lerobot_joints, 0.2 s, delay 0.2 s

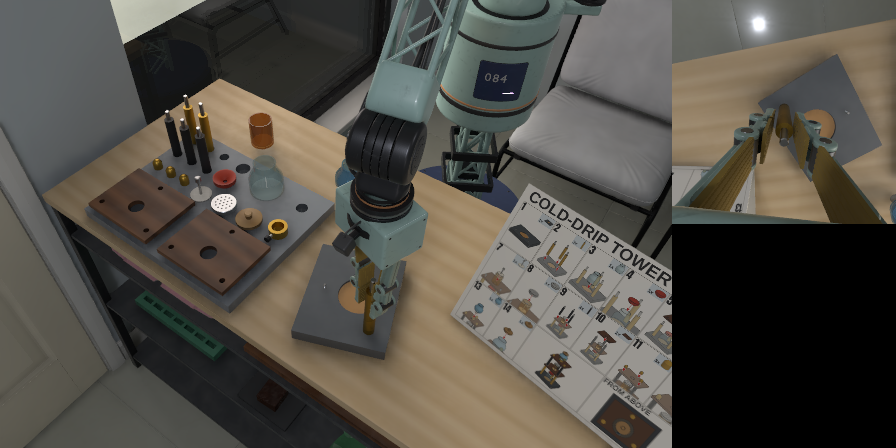R joints 20 55 79 0 46 -150, 907 -315 957, 0 0 -100, -76 -65 0, 29. Torso joints 223. Base. Camera 1480 -336 1774, -67 -5 -74, -8 100 1
{"j1.pos": 19.8, "j2.pos": 55.0, "j3.pos": 78.5, "j4.pos": 0.0, "j5.pos": 46.2, "j6.pos": -150.3, "grip.pos": 16, "t1.pos": 222.8, "forward.pos": 0.0, "left.pos": 0.0, "turn_left.pos": 0.0}

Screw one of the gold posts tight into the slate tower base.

{"j1.pos": 19.8, "j2.pos": 55.0, "j3.pos": 78.5, "j4.pos": 0.1, "j5.pos": 46.2, "j6.pos": -148.8, "grip.pos": 0, "t1.pos": 222.8, "forward.pos": 0.1, "left.pos": 0.1, "turn_left.pos": 0.0}
